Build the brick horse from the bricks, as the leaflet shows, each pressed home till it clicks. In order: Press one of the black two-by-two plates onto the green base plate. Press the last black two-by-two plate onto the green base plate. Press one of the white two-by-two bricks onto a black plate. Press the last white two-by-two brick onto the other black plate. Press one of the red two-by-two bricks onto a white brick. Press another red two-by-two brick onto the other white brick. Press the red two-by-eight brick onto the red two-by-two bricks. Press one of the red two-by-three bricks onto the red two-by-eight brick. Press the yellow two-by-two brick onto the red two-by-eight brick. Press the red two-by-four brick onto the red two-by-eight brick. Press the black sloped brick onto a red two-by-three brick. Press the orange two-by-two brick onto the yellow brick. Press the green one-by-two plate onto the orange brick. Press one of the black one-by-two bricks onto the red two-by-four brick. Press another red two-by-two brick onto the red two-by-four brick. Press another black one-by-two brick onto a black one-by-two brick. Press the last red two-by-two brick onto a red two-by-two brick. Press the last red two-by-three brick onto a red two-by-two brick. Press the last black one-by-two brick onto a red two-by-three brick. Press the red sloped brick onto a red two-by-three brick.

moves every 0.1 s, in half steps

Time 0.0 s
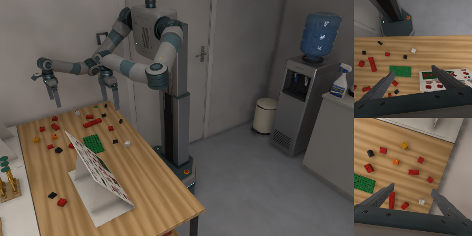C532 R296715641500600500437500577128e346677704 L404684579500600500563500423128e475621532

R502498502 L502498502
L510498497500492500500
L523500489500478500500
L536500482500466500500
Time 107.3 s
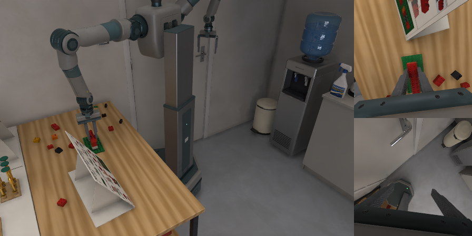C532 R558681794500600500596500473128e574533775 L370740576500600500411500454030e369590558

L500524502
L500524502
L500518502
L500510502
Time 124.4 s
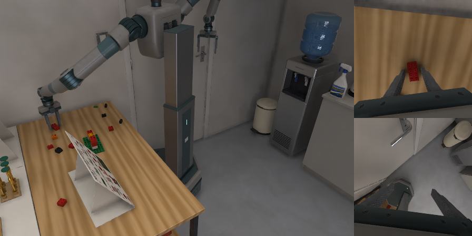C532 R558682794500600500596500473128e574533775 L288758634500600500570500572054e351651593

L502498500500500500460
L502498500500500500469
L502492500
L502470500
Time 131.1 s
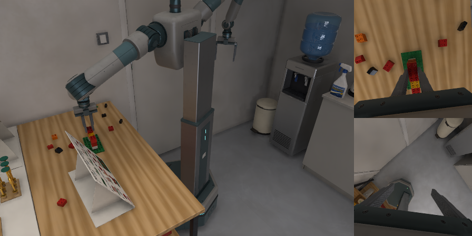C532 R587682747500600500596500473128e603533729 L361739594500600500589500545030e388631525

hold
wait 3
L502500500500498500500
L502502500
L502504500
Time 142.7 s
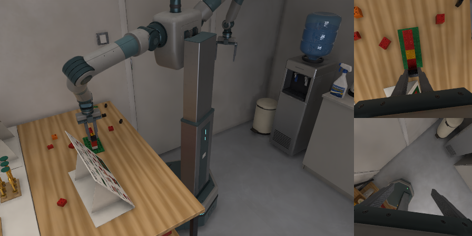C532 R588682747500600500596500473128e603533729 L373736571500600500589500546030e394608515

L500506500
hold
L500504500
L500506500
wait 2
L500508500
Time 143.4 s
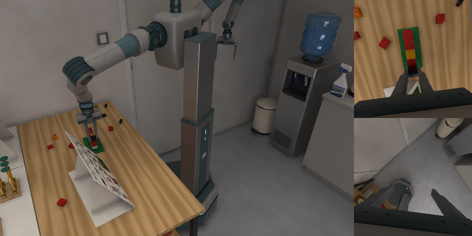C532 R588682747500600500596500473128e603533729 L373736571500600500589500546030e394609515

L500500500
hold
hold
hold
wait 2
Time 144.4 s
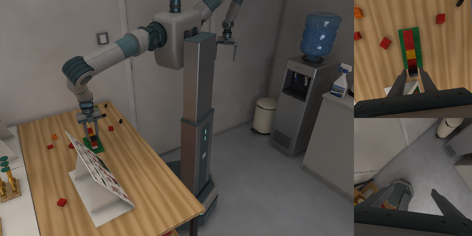C532 R587681747500600500596500473128e603533729 L373734571499600500589501547043e394608515

L479448511
L462460519
L433482532500498498500
L408500541500498500511
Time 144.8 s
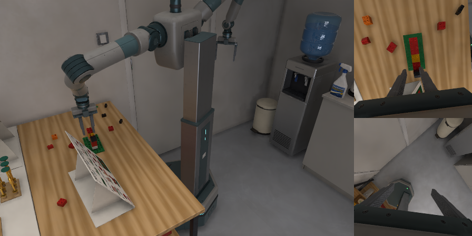C532 R588682747499600500596501473128e603533729 L365728574500600499588501547044e393606515

L391516547500496500500
L385522550
L383526552500496500500
L383526552
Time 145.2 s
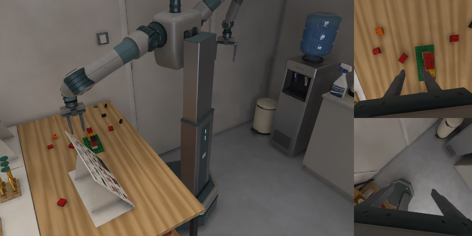C532 R587681747500600500596500473128e603533729 L346732583500600500587500549054e390623521

L385532552
L385534552500498502500
L387540550500496502500
L387544550
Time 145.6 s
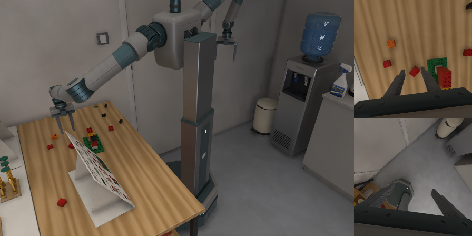C532 R587682747500600500596500473128e603533729 L329737591501600500587499550054e384639534

L389548547498496502500
L391550547
L393552545
L398550542498498504500
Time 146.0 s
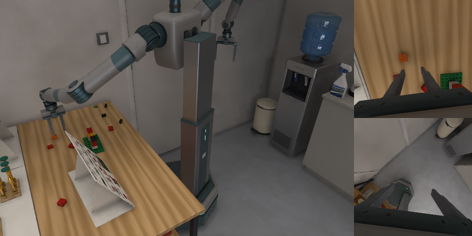C532 R587682747500600500596500473128e603533729 L308747600501600500586499551054e376651554

L415542534
L437532526
L463518514
L482508504
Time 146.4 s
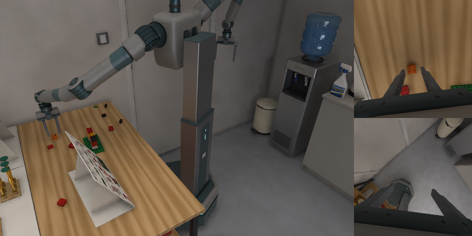C532 R587682748500600500596500473128e603533729 L298752605501600500586499552054e370654571

hold
hold
hold
hold
hold
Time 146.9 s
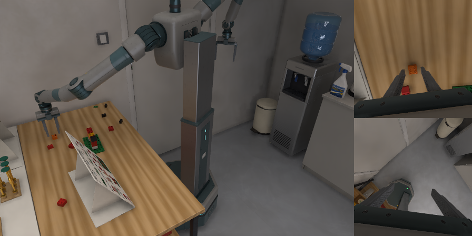C532 R587682747500600500596500473128e603533729 L298753605500600500586501552054e370655572

hold
L502498498
hold
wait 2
L502514498
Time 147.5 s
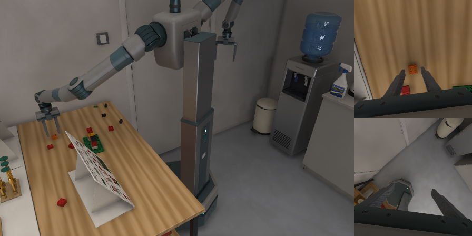C532 R587682747500600500596500473128e603533729 L298753605499600500586501552054e370655572

L502528496
L504532498500498498500
L502524498
L502512498500500500500
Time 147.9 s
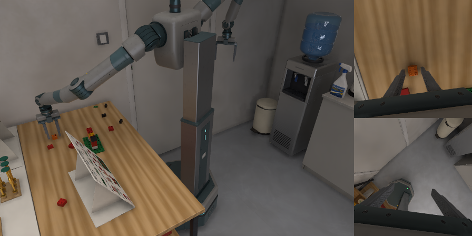C532 R587682748500600500596500473128e603533729 L298757604500600500585500552054e370656575

hold
hold
hold
L502498500500500500460
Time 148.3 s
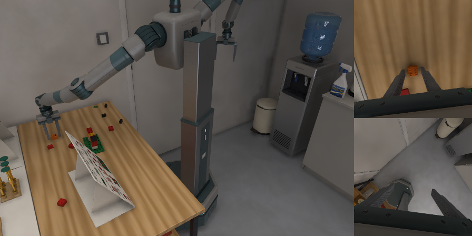C532 R587682747500600500596500473128e603533729 L298758604500600500585500552054e370657575

L500498500500500500460
L500498500500500500460
hold
L502494500
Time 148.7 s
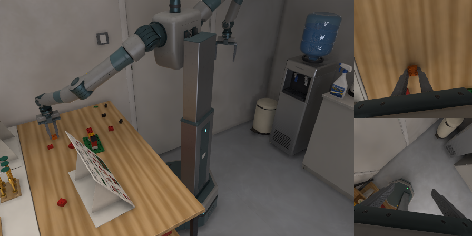C532 R587682748500600500596500473128e603533729 L298758604500600500585500552030e370657576

L506470497
L513444494
L541428487
L570426480
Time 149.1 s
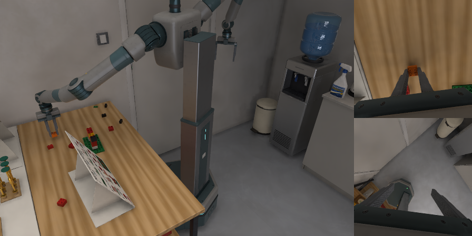C532 R587682748500600500596500473128e603533729 L300751604499600499585501552030e371654568

L599430470502502500500
L617432466502504498500
L626436463
L631440464502504496500
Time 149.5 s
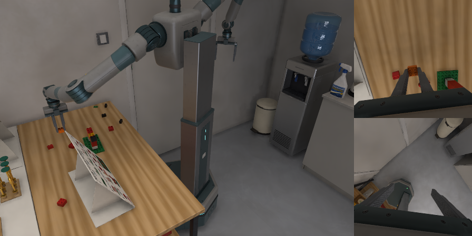C532 R587682747500600500596500473128e603533729 L317740598498600499586502551030e378646545

L633444464502504496500
L634448462502506498500
L636454462
L638458461500504496500
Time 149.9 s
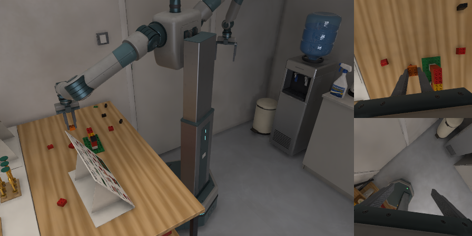C532 R587682747500600500596500473128e603533729 L338731592498600500588502548030e386633528

L638464461500504496500
L634470462
L615484468502504498500
L590496475
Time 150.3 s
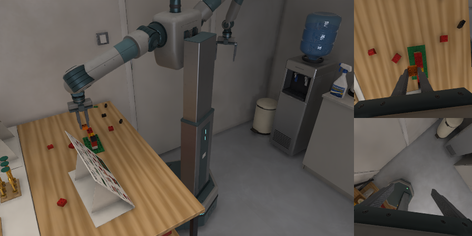C532 R587682747500600500596500473128e603533729 L360726585499600500588501547030e391617518

L555508485
L525512493
hold
L502506500
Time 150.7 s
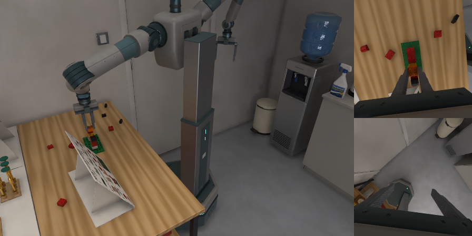C532 R587682747500600500596500473128e603533729 L367728583500600500589500546030e392614517

hold
L502500500
hold
hold
L502512498
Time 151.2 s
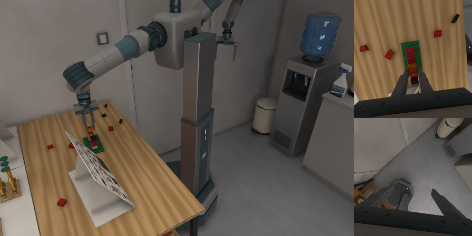C532 R587682747500600500596500473128e603533729 L367728583500600500589500546030e392614517

L502524498
L502530498
L500528498
L500518500
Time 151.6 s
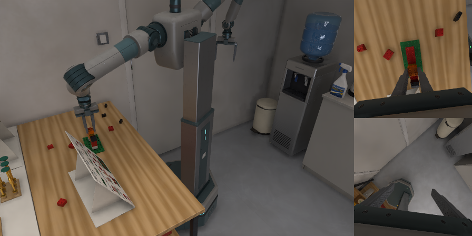C532 R587682747500600500596500473128e603533729 L367733583500600500589500546030e392617517

L500510502
L500504500
hold
hold
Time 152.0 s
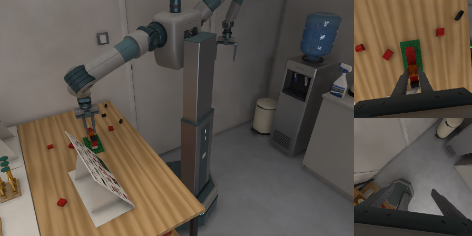C532 R587682747500600500596500473128e603533729 L367734583500600500589500546030e392619517

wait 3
L500500502
L500502502
L500504502
L500506500
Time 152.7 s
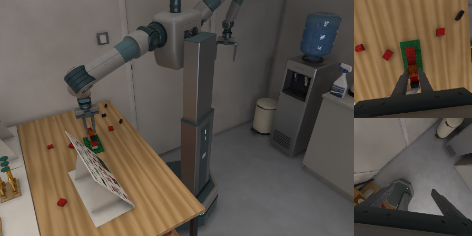C532 R587682747500600500596500473128e603533729 L367735583500600500589500546030e392619518

L500508500
L500514500
L500522500
L502522500
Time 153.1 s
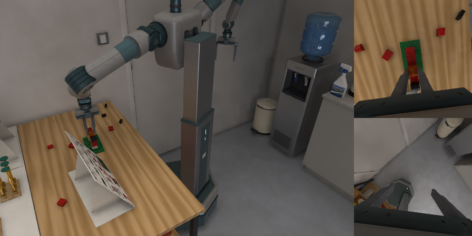C532 R588682747499600500596501473128e603533729 L367735583500600500589500546030e392620518

L502516500
L500510500500500500500
L500502500
hold
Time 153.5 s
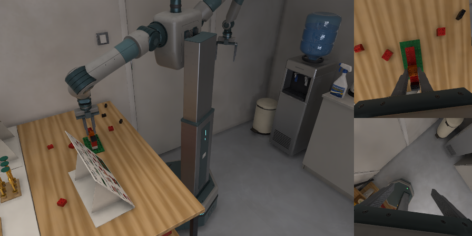C532 R588682747499600500596501473128e603533729 L367736583500600500589500546030e392620518

hold
L502500500
hold
hold
L500500500500500500514
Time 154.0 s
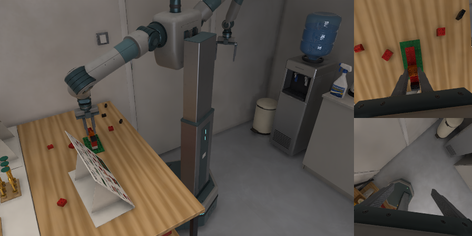C532 R587682747500600500596500473128e603533729 L367736583500600500589500546033e392620518

L500500500500500500513
L500500500
hold
L502496502
L500474502
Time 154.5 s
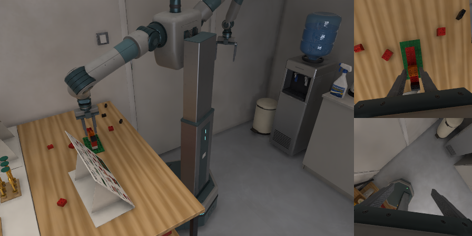C532 R587681747500600500596500473128e603533729 L367736583500600500589500546043e392620518

L499452506
L495446523500494500500
L493458541498486498500
L486476568498468498500
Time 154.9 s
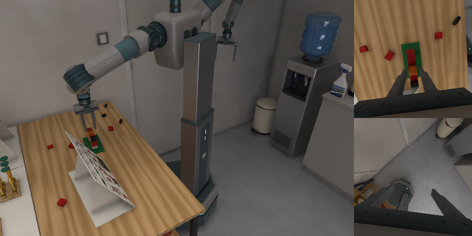C532 R588682747500600500596500473128e603533729 L366729586500600500587500549043e392618518

L478490587498448498511
L474500606496432497500
L474504616496422497500
L474506622496418497500
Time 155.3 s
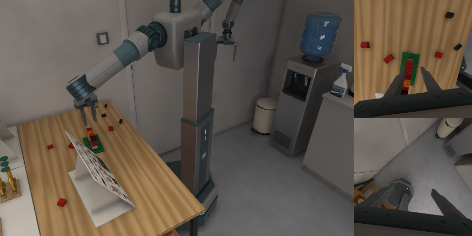C532 R587681747500600500596500473128e603533729 L362728602502600498566500576054e388635527

L472506624498416496500
L473508626498414496500
L473510626498414496500e471590614
L473514626498414496500
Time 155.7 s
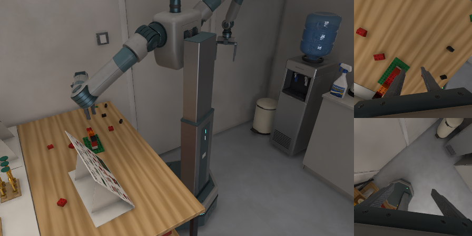C532 R587682748500600500596500473128e603533729 L358729623506600499521500598054e383654545

L473516626500414496500
L473520626502414496500
L472522624502414496500
L472526624502416496500
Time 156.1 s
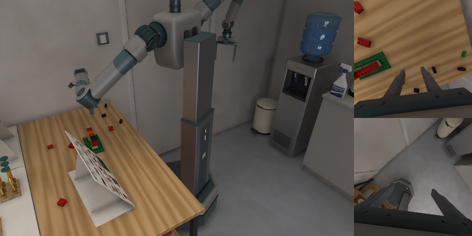C532 R587682748500600500596500473128e603533729 L353733645509600502471501596054e381666565

L473528626502416498500
L471532626504414498500
L471534626504414500500
L469538625504414500500
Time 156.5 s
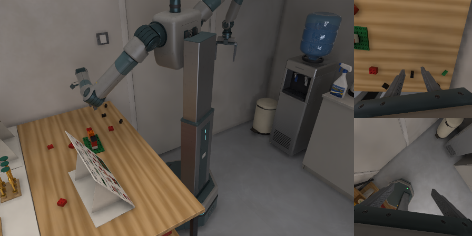C532 R587682748500600500596500473128e603533729 L348738666510599508429501570054e382674586

L469540627506414499500
L469542625506414499500
L468544623506418501500
L469542614504426502500
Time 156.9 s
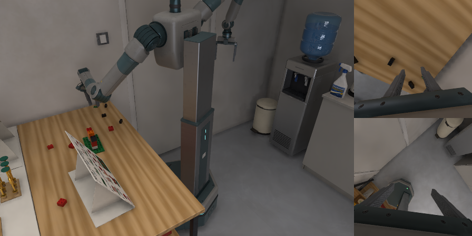C532 R587682748500600500596500473128e603533729 L343745688506599514404502528054e386679607

L470540604504440503500
L476534585502460504500
L482526565502478504500
L488514538
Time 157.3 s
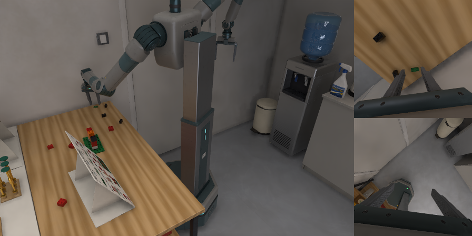C532 R587682748500600500596500473128e603533729 L340752704501599516400501500054e388678624

L494506515
hold
hold
hold
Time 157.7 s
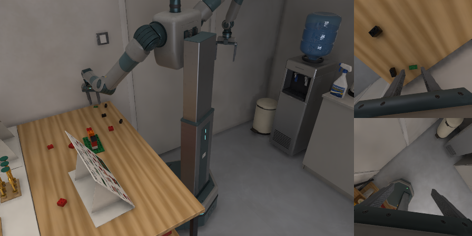C532 R587682748500600500596500473128e603533729 L339753706500599517400500499054e388677626

hold
hold
L500498498
hold
L500498496
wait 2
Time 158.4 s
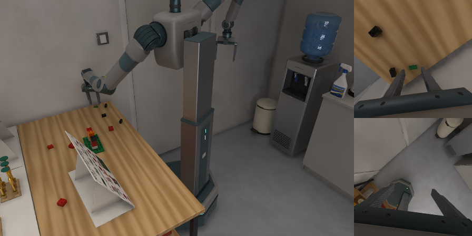C532 R587682748500600500596500473128e603533729 L339753706500599517400500499054e388677626

hold
L500518498
L498536498
L498538498
L500526498
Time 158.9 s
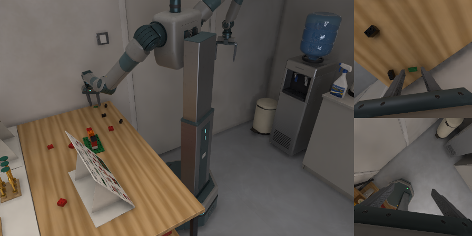C532 R587682748500600500596500473128e603533729 L338757706500599517400500499054e389677628

L500512498
hold
hold
hold
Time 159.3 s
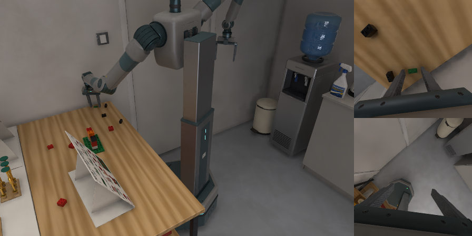C532 R587682748500600500596500473128e603533729 L338759706500599517400500499054e389677628

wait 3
L502498498500500500460
L502498498500500500460
L502498498500500500460
L500498498500500500490
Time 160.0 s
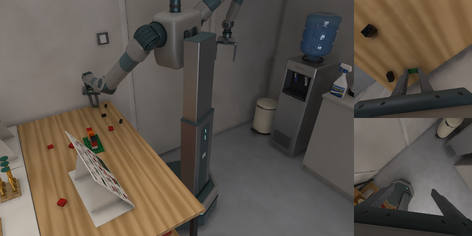C532 R587682748500600500596500473128e603533729 L338759706500599517400500499031e389677628

L500484496502500500490
L501456494502500500490
L506438479500504500500
L513436458500514500500
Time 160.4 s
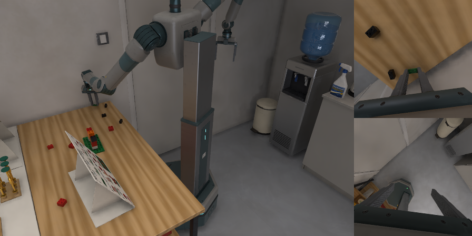C532 R587682748500600500596500473128e603533729 L338754705500598517400500499031e388678625

L520442429500532500500
L527448402500554498500
L532450383500572498500
L537450371500584498500
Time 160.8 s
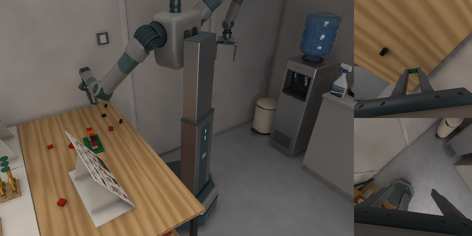C532 R587682748500600500596500473128e603533729 L342745691503599517403499525031e386679609

L538450365500590498500e479478374
L538452363500592496500
L538456363500592496500
L538458361500592496500
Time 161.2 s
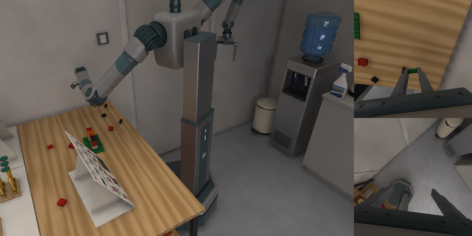C532 R587682748500600500596500473128e603533729 L348737669511599512428499570031e382674587

L538462361500592498500
L538464359500594498500
L538468359500594498500
L536470359500594498500
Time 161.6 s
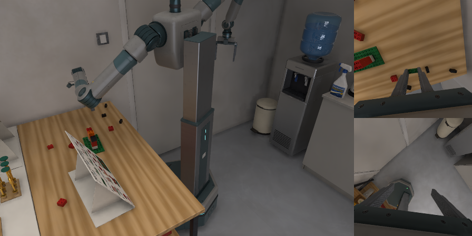C532 R587682748500600500596500473128e603533729 L354731646516599505474499597031e380665566

L536474359500592498500
L536480359498592498500
L534482361498592498500
L534484361500592498500
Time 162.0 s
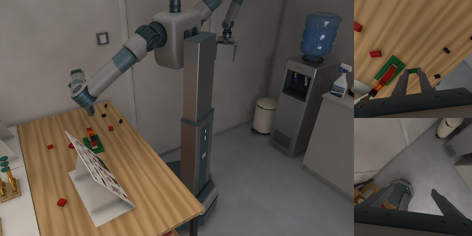C532 R587682748500600500596500473128e603533729 L359727623516599495528500596031e381654548

L532488361500592498500
L532490361500590498500
L531492367498586498500
L529494374498578498500
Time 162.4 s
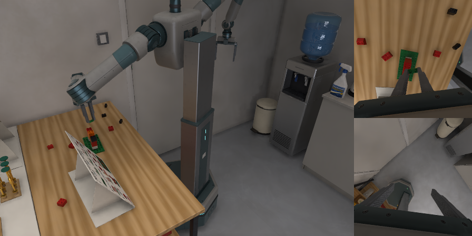C532 R587682747500600500596500473128e603533729 L364726599511599488572500569031e385638531

L527498390500560498500
L524506411500538500500
L517512438500520500500
L510516465
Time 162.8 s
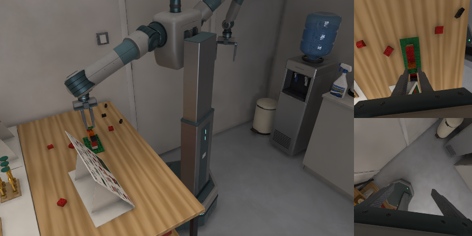C532 R587682747500600500596500473128e603533729 L367726583508598484589500547031e389625522

L504514485
hold
L500502500
hold
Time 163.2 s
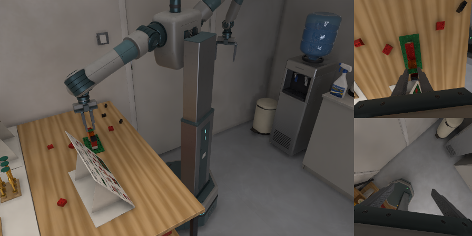C532 R587682747500600500596500473128e603533729 L368728581508598484589500546031e390625521

hold
hold
hold
L500498502
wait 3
L502504502500498500500
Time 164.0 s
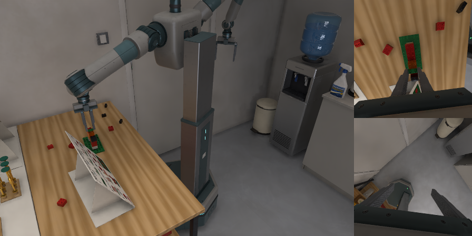C532 R587682747500600500596500473128e603533729 L367728581508598484589500546031e390625521

L500510504
L500510504
L500508502
hold
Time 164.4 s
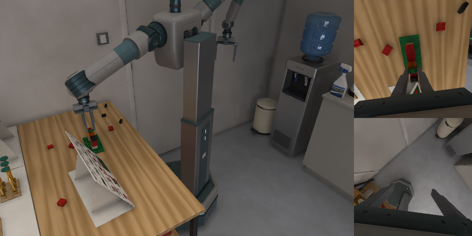C532 R587682747500600500596500473128e603533729 L367730582508598484589500546031e390626522

L502500500
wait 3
L502500498
hold
L502502498
